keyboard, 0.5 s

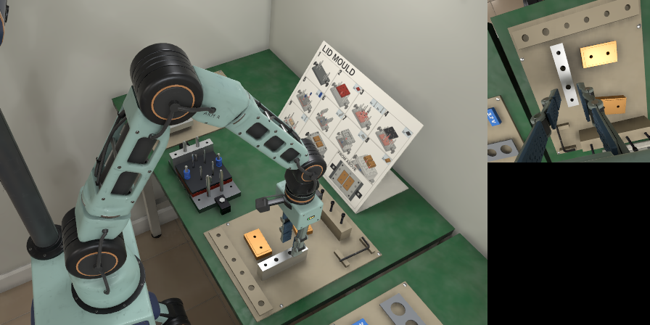R 125 965 646, -1 100 1, -49 -1 87, 34. Base. Camera 1059, 1 73 68, 100 -1 0

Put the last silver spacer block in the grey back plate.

> f10
